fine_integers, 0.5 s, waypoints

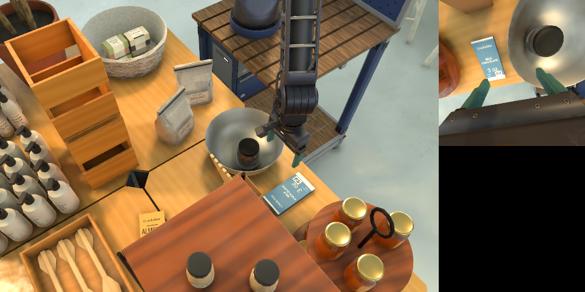R 483 465 889, 0 0 -100, 0 -100 0, 98. Camera 973 830 1758, -33 -46 -82, -81 59 0
48333,46529,88914,31380,-13,40,9850

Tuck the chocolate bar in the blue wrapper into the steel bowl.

44730,53905,84818,31402,-15,33,9850
